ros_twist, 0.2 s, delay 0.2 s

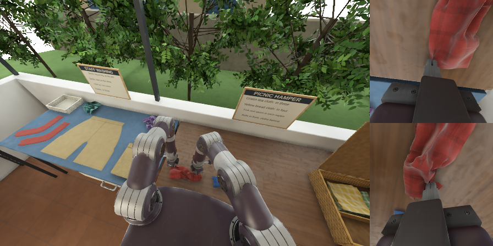R 377 28 20, 0 0 -100, 81 59 0, 1. L 379 212 20, 0 0 -100, -100 3 0, 2. Base. Head 15 48. Camera 20 22 956, 64 17 -75, 26 -97 0

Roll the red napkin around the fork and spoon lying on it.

right_twist: {linear: {x: -0.024, y: -0.017, z: 0.071}, angular: {x: 0.00, y: 0.00, z: -0.53}}
right_gripper: {position: 0.000}
left_twist: {linear: {x: -0.022, y: 0.005, z: 0.073}, angular: {x: 0.00, y: 0.00, z: 0.00}}
left_gripper: {position: 0.000}
cmd_vel: {linear: {x: 0.000, y: 0.000}, angular: {z: 0.00}}
head: {pan: 0.00, tilt: 0.00}
